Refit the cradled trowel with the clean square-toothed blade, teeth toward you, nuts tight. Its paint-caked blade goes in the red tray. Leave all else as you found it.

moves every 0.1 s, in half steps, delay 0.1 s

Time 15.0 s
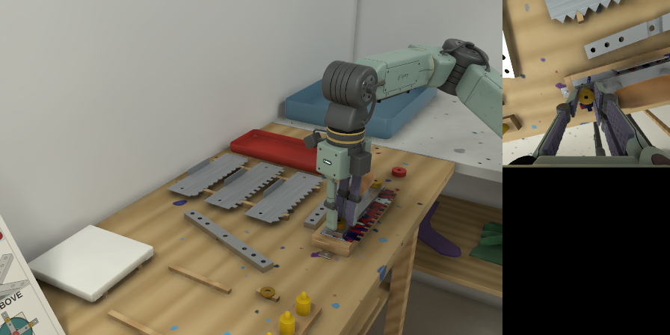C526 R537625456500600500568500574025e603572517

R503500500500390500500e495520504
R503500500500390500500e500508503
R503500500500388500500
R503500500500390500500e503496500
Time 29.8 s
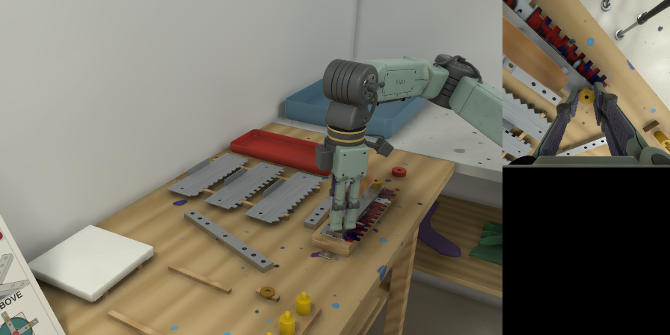C526 R537624456500600500530500405025e601580518

R500500500500478500500
hold
hold
R501500498500522500510e504490501
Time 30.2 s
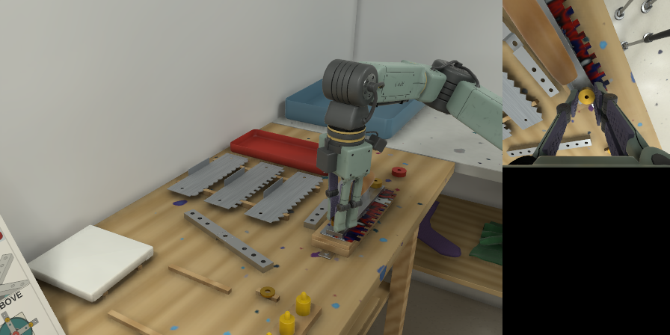C526 R537624456500600500547500412025e600583518

R501500498500548500507
R500500500500576500500
R500500500500598500500
R500500500499608502500
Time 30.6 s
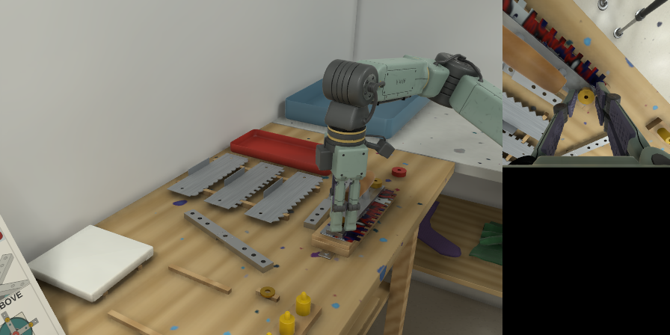C526 R537624456500600500505500400032e601579518

R500500500499610502500e518454493
R500500500500610500500
R499498502500612500500
R500500500498610499500
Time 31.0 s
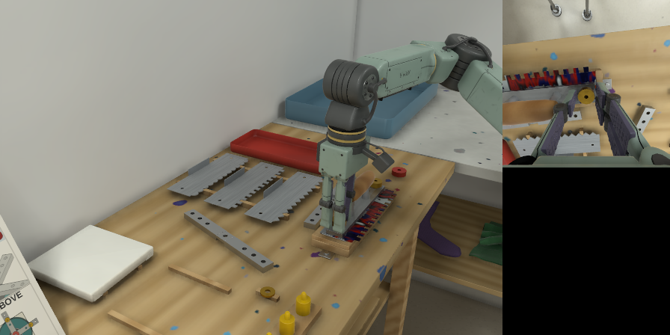C526 R537624456500600500430500428032e604570517

R500500500500610500500e508480496
R500500500500610500500e503496500
R500500500500610500500e500506503
R500500500500610500500e502500501
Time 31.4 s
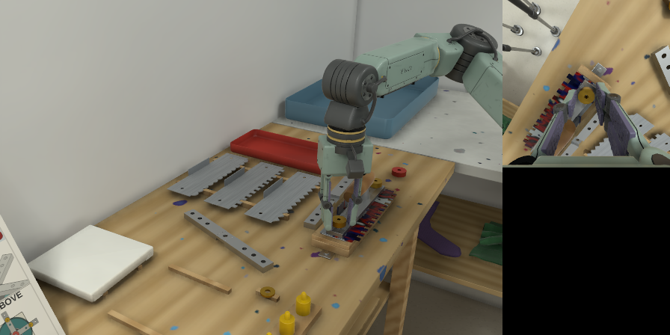C526 R537624456500600500400500504032e606565515

R500500500500608500500e502502501
R500500500500610500500e502500501
R500500500500610500500e500500500
R500500500500612500500e500498500
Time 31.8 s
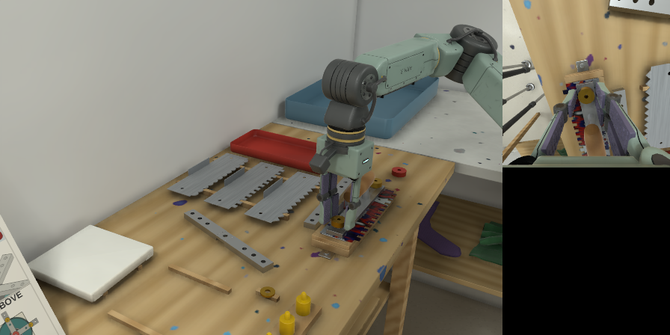C526 R537624456500600500435500576032e606565516

R500500500500612500500e499504502
R500500500500610500500e500502500
R500500500500608500500e500504500
R500500500500610500500e500500500
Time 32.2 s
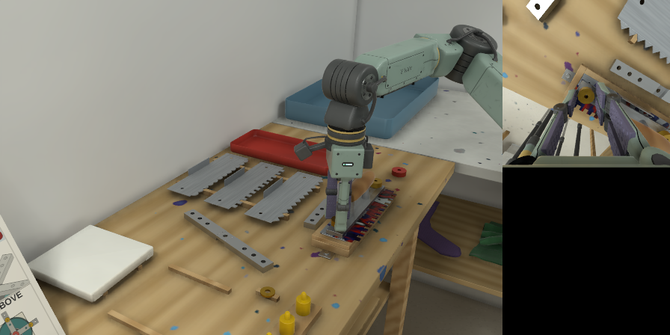C526 R537624456500600500512500599032e606565516

R500500500500612500500e502490497
R500500500500612500500e501496498
R500500500500612500500e500500500
R500500500500610500500e497504500
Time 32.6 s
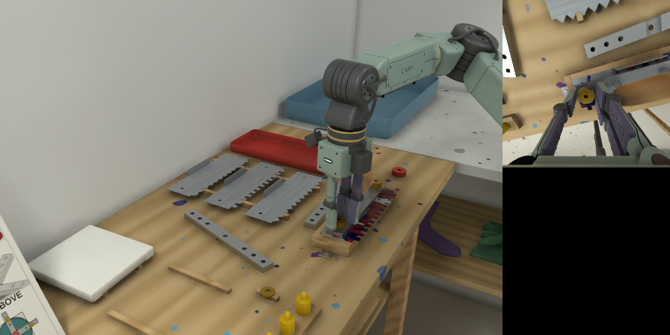C526 R537624456500600500582500557032e606565515

R500500500500610500500e502490497
R500500500500610500500e501496498
R500500500500604500500e501494498
R500500500500566500500
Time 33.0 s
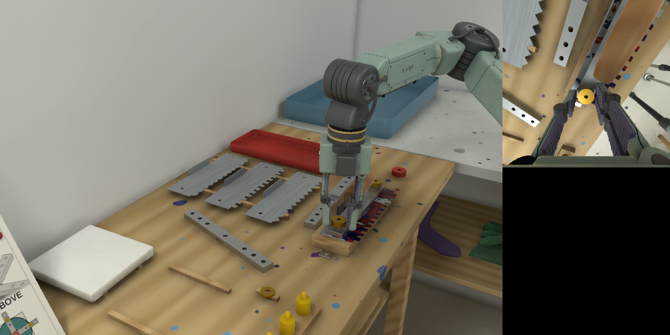C526 R537624456500600500598500478032e606564515

hold
R500500500500504500500
hold
hold
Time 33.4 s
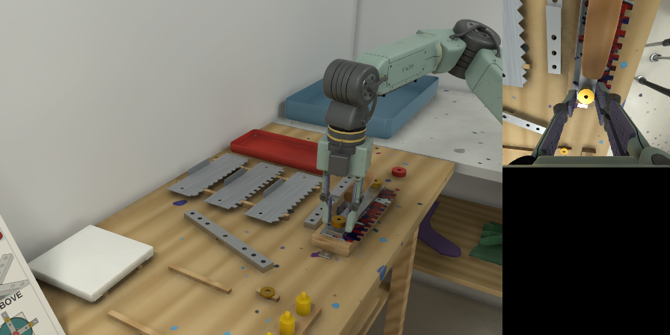C526 R537624456500600500592500460032e606563515

R500500500500476500468
R500500500500450500500
R500500500500424500500e490536510
R500500500500402500500
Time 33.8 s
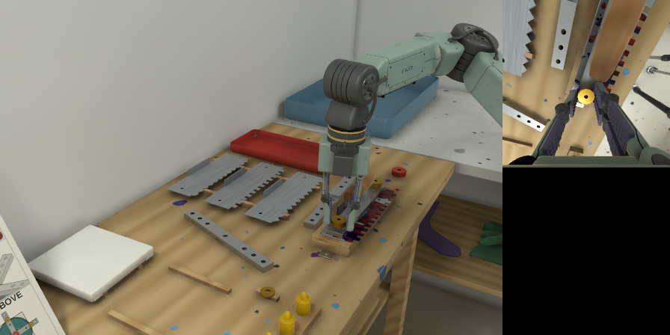C526 R537624456499600500599501485026e606565515

R501500498501392498500
R503500500501388498500
R503500500500386500500e487548508
R503500500498388499500e491536506
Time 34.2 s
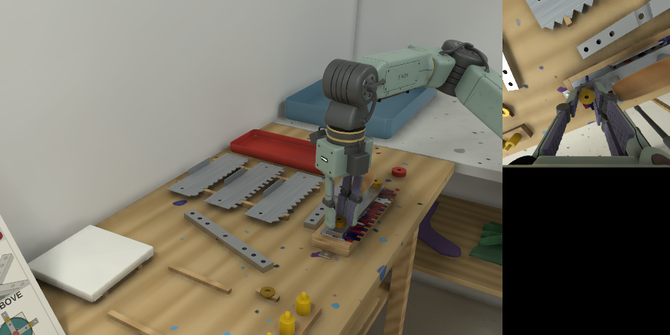C526 R537624456500600500579500561025e603573517

R503500500498392499500e498502499
R503500500500390500500
R502500501500388500500e501494498
R502500501500388500500
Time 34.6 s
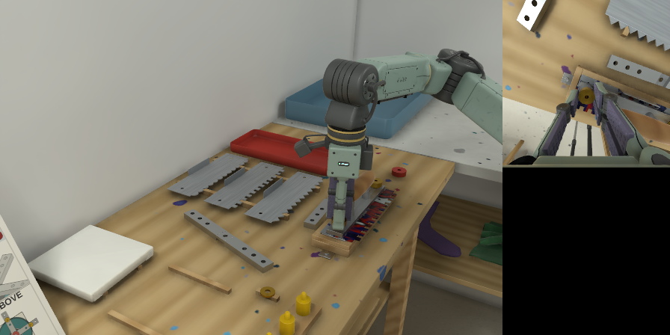C526 R537624456500600500507500600025e602578518

R502500501500392500500e500500500
R502500501501390498500e500496500
R502500501500388500500e500502500
R502500501500390500500e503496500
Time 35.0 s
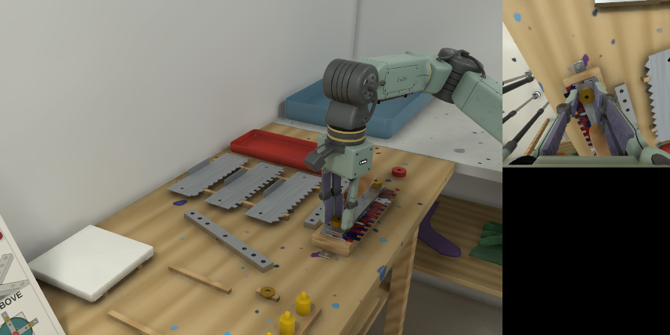C526 R537624456500600500431500573025e602577518

R500500500500390500500
R500500500502390501500e498500499
R500500500500388500500e501492498
R500500500500390500500e500500500
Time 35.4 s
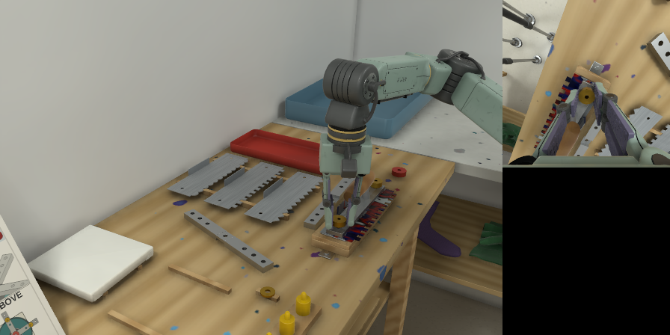C526 R538624456500600500400500498025e602578518

R500500500500388500500e502498501
R500500500500388500500e497506500
R498500499500388500500e503492500
R498500499500388500500e500498500
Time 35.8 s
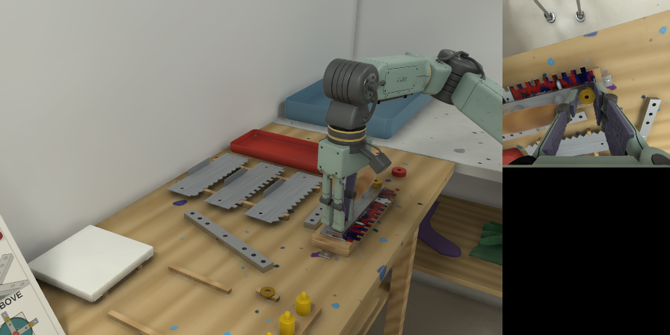C526 R538624456500600500435500424025e602578518

R498500499500390500500e496512502
R498500499500388500500e500498500
R500500500500390500500
R501500498500396500500
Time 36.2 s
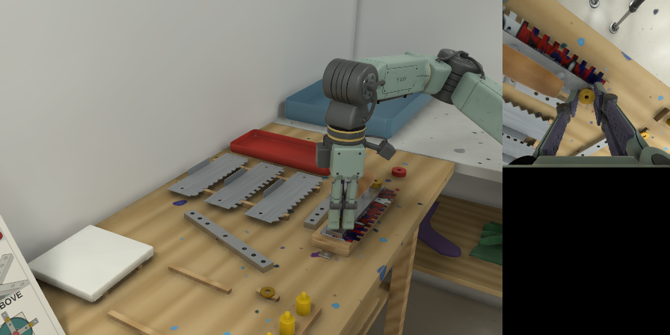C526 R537624456500600500512500401025e602577518

R500500500500436500500
R501500498500476500500
hold
hold
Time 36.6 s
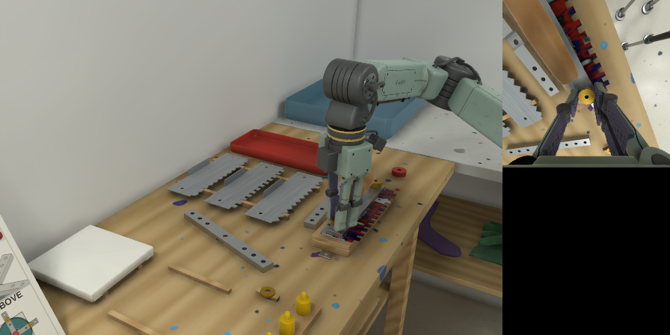C526 R537624456500600500549500413025e601581518

R501500498500522500510
R501500498500548500507
R500500500500578500500e511470498
R499500502500598500500
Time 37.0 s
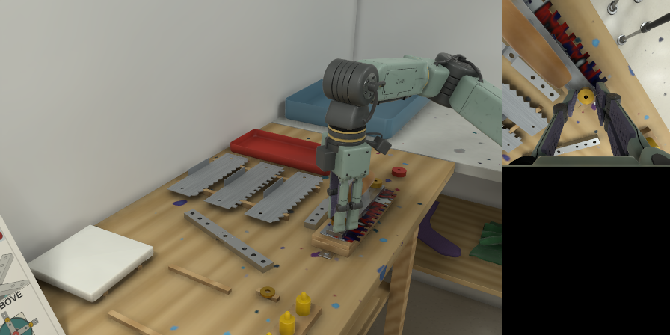C526 R538624456500600500526500404032e601580518

R500500500500608500500
R500500500500610500500
R500500500499608502500
R500500500499610502500e518452489
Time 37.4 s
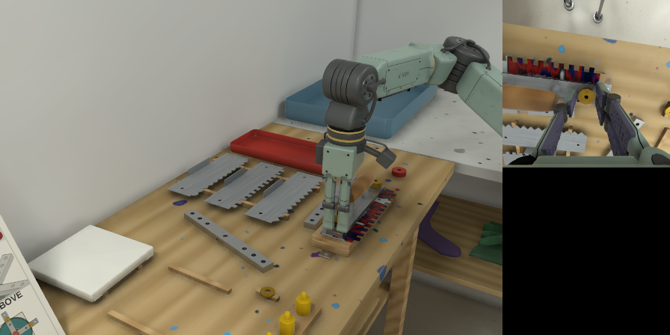C526 R537624456500600500449500414032e603571517

R500500500500612500500e510470493
R500498500500610500500e502490497
R500500500500610500500e500504503
R500500500500608500500e500504503
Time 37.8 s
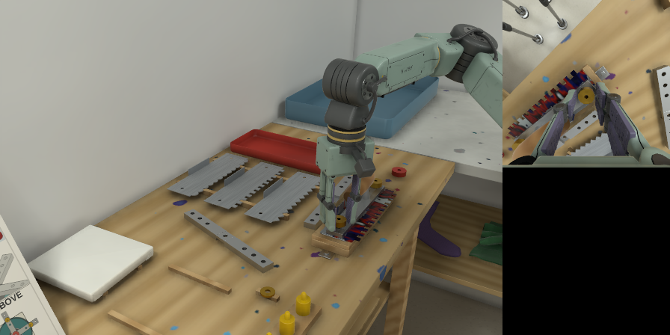C526 R537624456500600500402500481032e606565515

R500500500500608500500e504490498
R500500500500610500500e503496500
R500500500500610500500e502500501
R500500500500608500500e499504502
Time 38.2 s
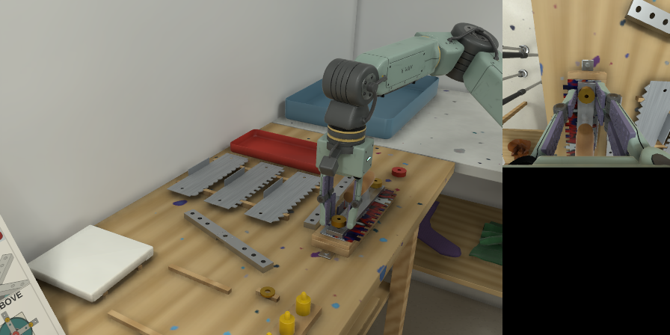C526 R538624456500600500419500559032e606564515

R500500500500610500500e502500501
R500500500500608500500e499506502
R500500500500608500500e501496498
R500500500500610500500e500502500
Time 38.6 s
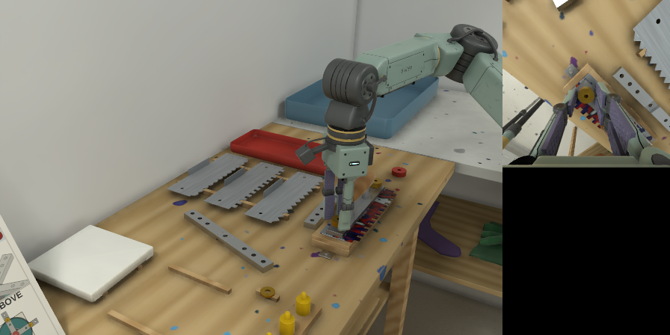C526 R537624456500600500488500599032e606565516

R500500500500610500500e500500500
R500500500500610500500e499504502
R500500500500610500500e500498500
R500500500500608500500e499506502
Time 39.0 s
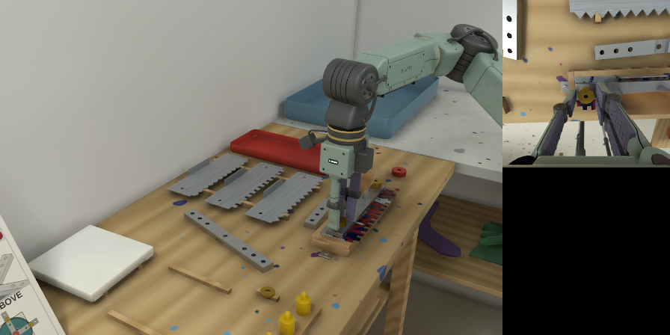C526 R537624456500600500565500576032e606565516

R500500500500608500500e500500500
R500500500500612500500e498502499
R500500500500612500500e504486495
R500500500500602500500
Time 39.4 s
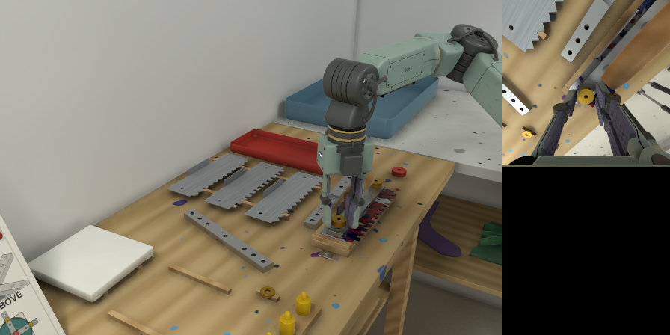C526 R537624456500600500600500503032e606565516

R500500500500562500500
R500500500500524500500
hold
hold
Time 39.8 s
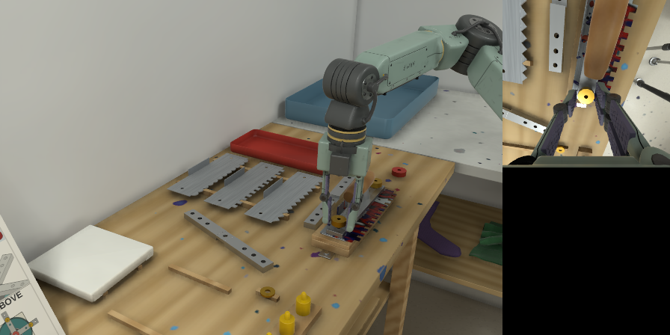C526 R537624456500600500594500465032e607560514

R500500500500478500468
R500500500500452500500e491526508
R500500500500424500500
R500500500500400500500
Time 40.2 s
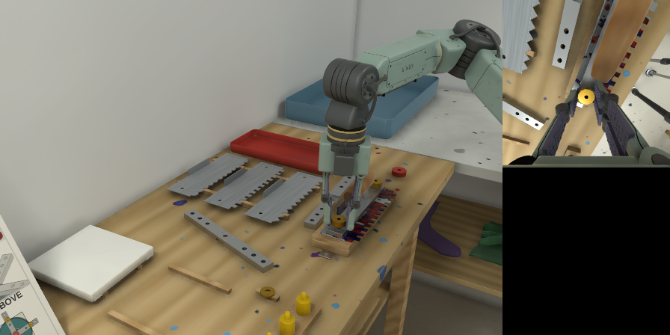C526 R537624456500600500599500489026e606563515

R501500498500392500500
R501500498501390498500e484548511
R502500501501392498500
R502500501500390500500
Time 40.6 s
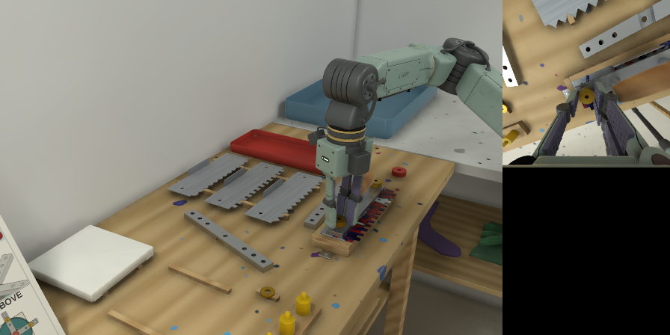C526 R537624456500600500577500564025e603572517

R502500501500390500500e496516502
R502500501500392500500e500502500
R502500501500390500500e500502500
R502500501500390500500e501494498
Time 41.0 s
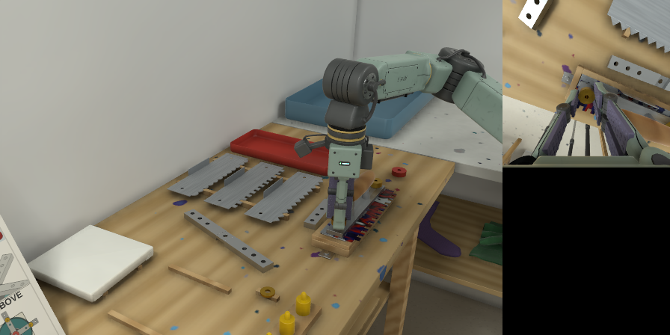C526 R537624456500600500505500600025e602577518

R500500500500390500500
R500500500500390500500e498500499
R500500500500390500500e501494498
R500500500500392500500e500500500
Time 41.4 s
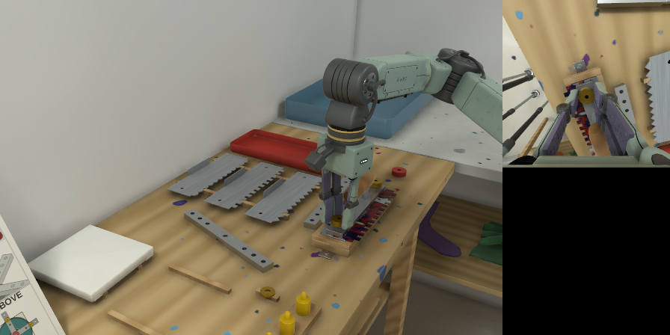C526 R537624456500600500430500571025e602577518

R500500500500390500500e498498499
R500500500500392500500
R500500500500392500500e503492500
R500500500500392500500
